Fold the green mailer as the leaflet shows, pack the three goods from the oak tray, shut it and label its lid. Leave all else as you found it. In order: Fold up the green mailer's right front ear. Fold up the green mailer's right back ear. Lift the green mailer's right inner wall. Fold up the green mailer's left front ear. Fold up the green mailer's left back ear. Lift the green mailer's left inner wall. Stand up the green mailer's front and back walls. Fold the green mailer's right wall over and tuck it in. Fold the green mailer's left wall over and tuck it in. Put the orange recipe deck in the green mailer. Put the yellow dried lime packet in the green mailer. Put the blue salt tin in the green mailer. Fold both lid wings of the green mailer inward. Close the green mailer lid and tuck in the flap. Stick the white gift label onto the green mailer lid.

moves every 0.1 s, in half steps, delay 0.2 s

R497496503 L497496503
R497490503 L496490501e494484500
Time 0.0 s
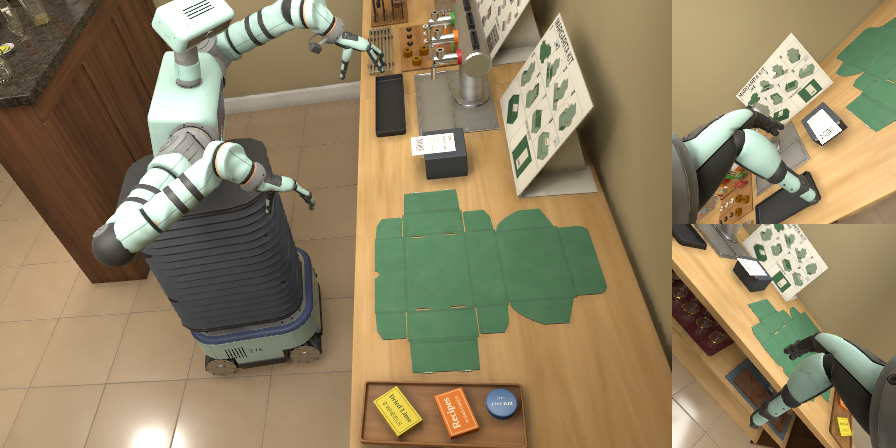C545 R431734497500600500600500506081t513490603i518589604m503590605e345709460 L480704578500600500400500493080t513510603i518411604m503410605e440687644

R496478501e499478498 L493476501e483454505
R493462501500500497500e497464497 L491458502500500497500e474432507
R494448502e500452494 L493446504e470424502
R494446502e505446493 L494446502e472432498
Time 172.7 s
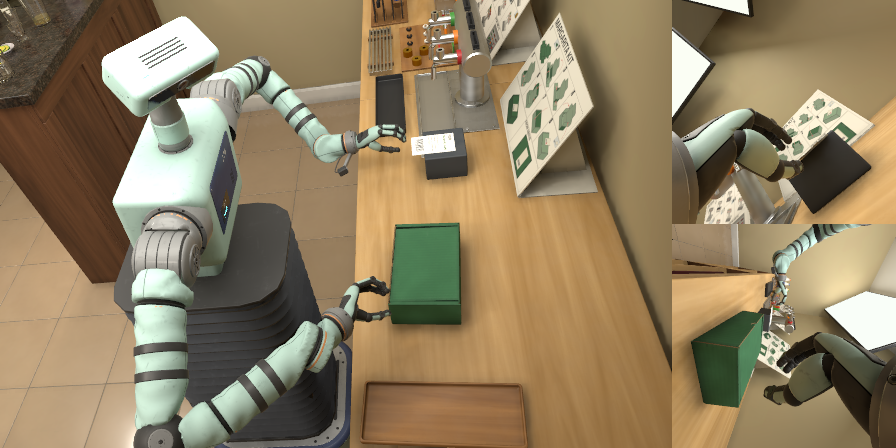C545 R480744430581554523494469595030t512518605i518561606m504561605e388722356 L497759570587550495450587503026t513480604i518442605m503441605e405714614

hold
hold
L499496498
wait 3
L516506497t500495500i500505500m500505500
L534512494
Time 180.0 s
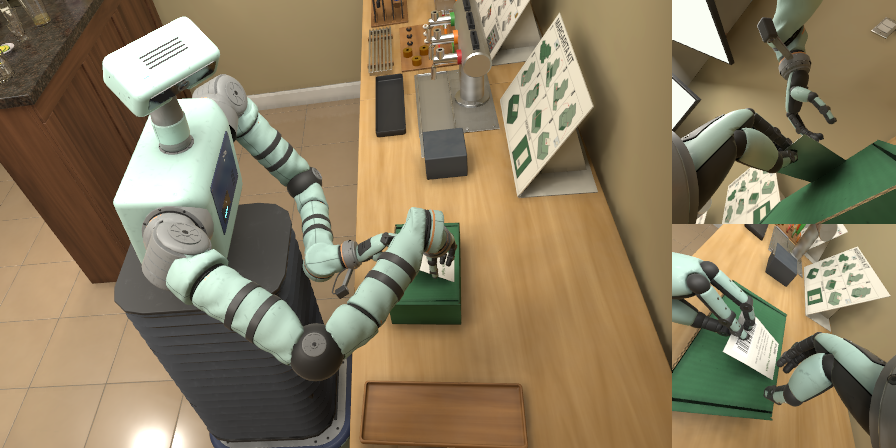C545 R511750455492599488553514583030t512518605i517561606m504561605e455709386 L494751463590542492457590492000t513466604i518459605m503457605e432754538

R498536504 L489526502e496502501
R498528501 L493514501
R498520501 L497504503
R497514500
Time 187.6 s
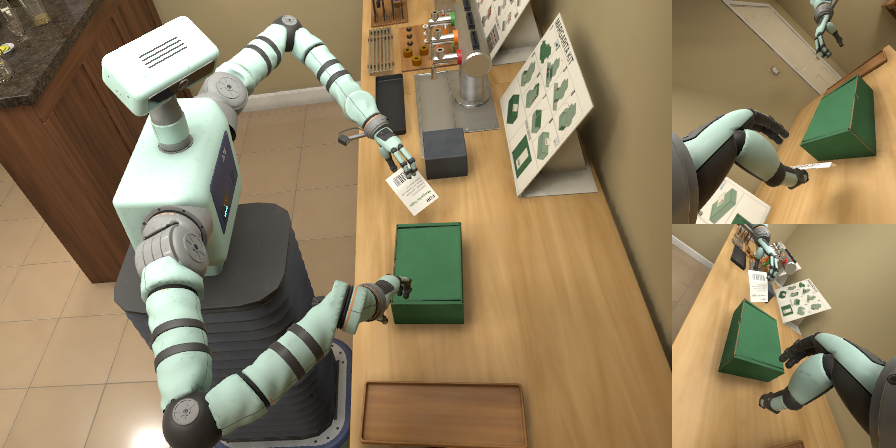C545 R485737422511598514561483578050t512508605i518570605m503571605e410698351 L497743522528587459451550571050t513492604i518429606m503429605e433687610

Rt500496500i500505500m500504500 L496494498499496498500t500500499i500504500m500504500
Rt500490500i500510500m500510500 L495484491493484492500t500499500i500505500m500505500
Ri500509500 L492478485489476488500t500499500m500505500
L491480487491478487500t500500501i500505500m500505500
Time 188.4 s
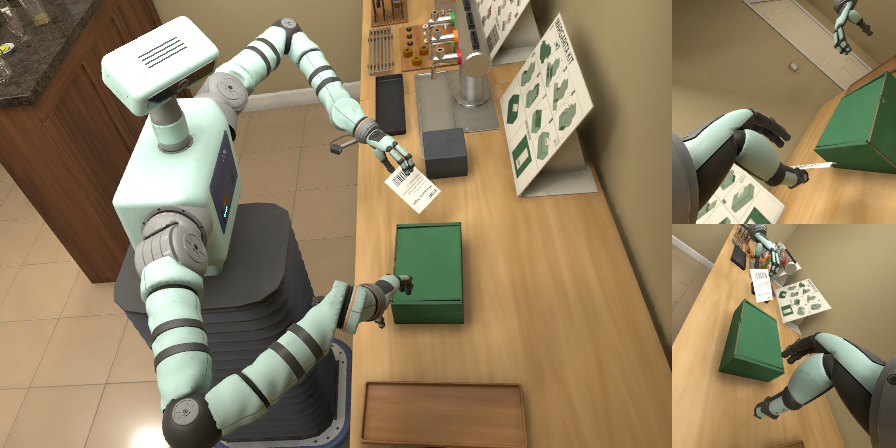C545 R485737422511598513561483578070t512498605i518580605m503580605e410698351 L496738519546579460444561555041t513492605i518438606m503438605e433689610

L495484488492484491500t500501500i500506500m500505500
L494486487494484490500i500506500m500505500
L494486487494484490500i500506500m500505500
L495486486492482491500i500506500m500505500
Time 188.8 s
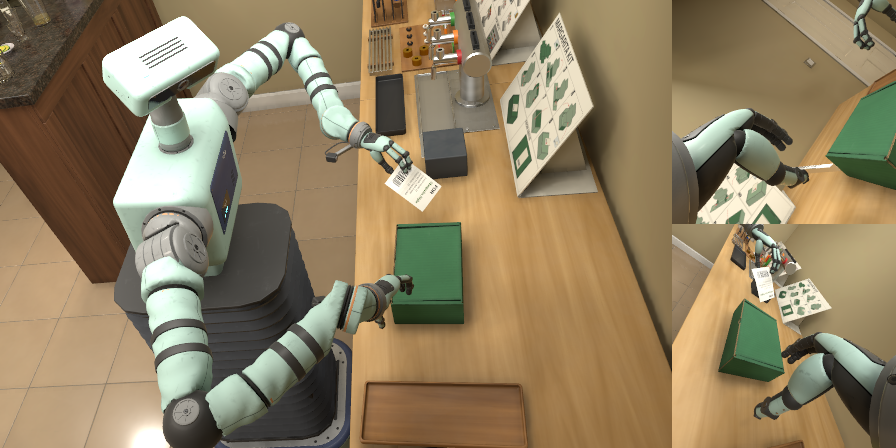C545 R485737422511598514561483578070t512497605i518580605m503581605e410698351 L496735516555574461442567546035t513492605i518445606m503444605e434694609

L495486483492482491500i500506500m500505500
L495488483494484490500i500507500m500505500
L495488476494482490500i500507500m500505500
L496490453489476488500m500505500e538584443
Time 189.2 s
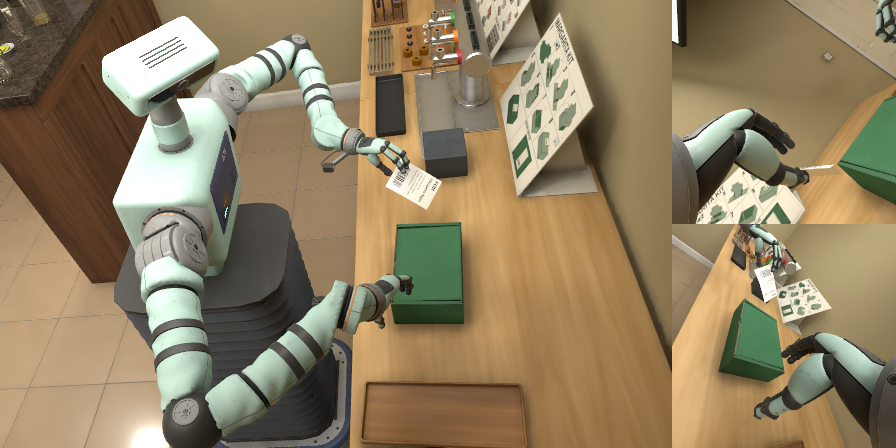C545 R485737422511598514561483578070t512497605i518580605m503581605e410698351 L496732513566567466442574533028t513492605i518453606m503450605e437703606

R505498506498498501500 L497494430487472485500m500505500e544612411
R531504520492496507500 L500502412490474485500t500495500i500504499m500501500e539620386
R556510536484494512500 L503510404491476487500t500490499i500505498m500501499e530610373
R569512548481492514500 L504512401492478488500t501486498i499507497m500502498e519592367
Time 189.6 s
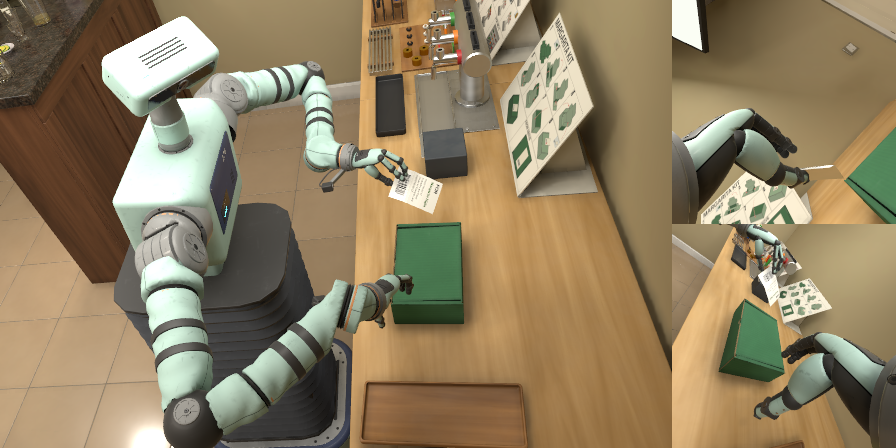C545 R486737423510599512560484578070t512497605i518580605m503581605e416700353 L496731501577558473444581517022t513492605i518459605m503456606e445725588

R572510551478490514500 L502510402491480489500t501486498i499507497m500503498e507572366
R562508547481490511500 L499510402489480488500e500554367
R546506537485494508500 L499510405489480488500t500491498i499505498m500505499e493540371
R523500520493498504500 L499508411491484489500t500492498m500506499e489524382
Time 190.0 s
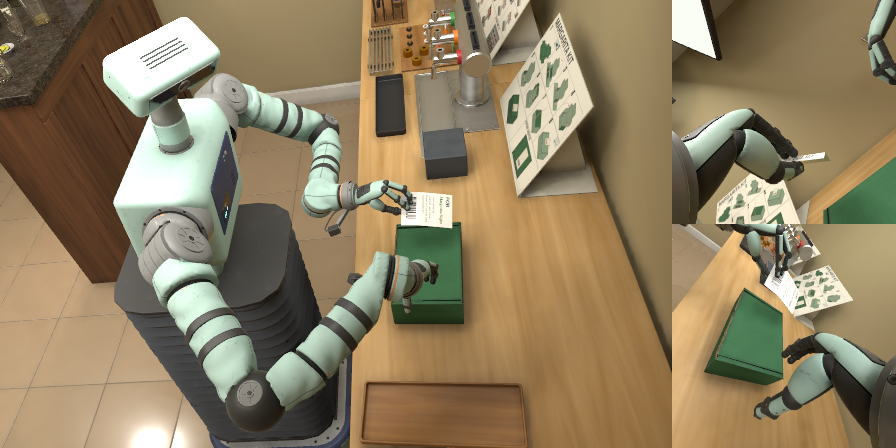C545 R503741433497600496554505584070t512497605i518580605m503581605e439704366 L498734477586549486451587501002t514477603i517466602m503458603e447742558

R505496506497500500500 L499506429495488491500t500492499m501506500e489512409
L497502463496494495500t501491499m501505500e495504451
L498498491t501490498
Lt501492498i499501499m500502499
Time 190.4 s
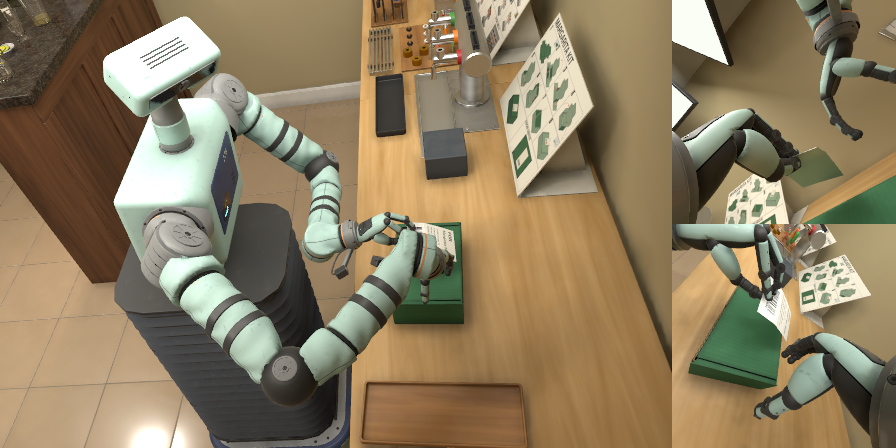C545 R506741435495600493553509584070t512498605i518580605m503581605e444704370 L498736462590543493457590492000t513476604i518468602m504463604e445746538

Lt501494498
hold
hold
Lt501495499i499504498
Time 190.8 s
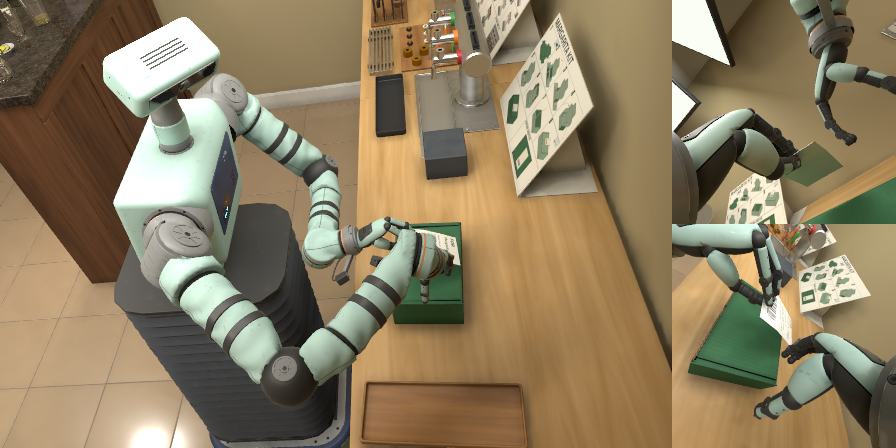C545 R506741436495600492553509584070t512498605i518580605m503581605e444704370 L498736462590543492457590492000t514475603i518466602m504464604e445746538

L498496504
hold
hold
hold
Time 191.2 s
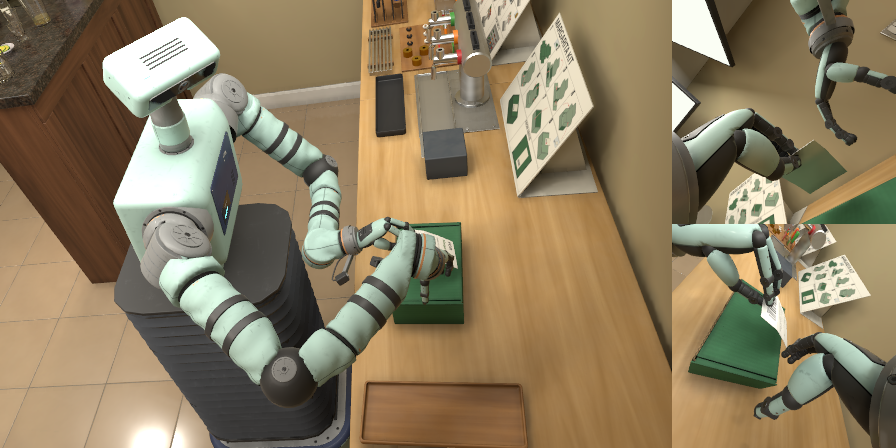C545 R506741435495600493553509584070t512498605i518580605m503581605e444704370 L498736462590543492456590492000t514475604i519466602m504464604e445746538

Rt500499500i500502500m500502500 L495514504500508500500
Rt500494499i500505500m500507500 L492528507497518500500
L492530509496518501500
Ri500504499 L494526508497514500500
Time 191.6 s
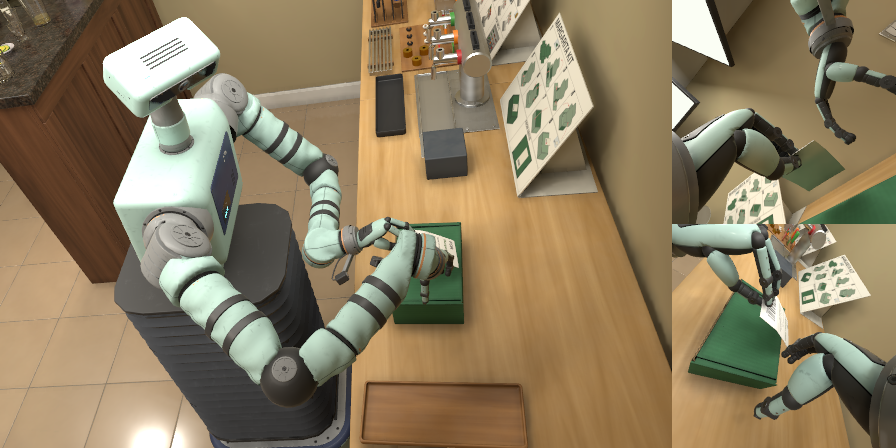C545 R506741435495600493553509584072t512497605i518582605m503582605e444704370 L498739462590543488456590494000t514475604i519466602m504464604e446746542

L495522504
Ri500502500 L497518503500502500500
L493516501500502506500
R498498507 L489518502499500508500
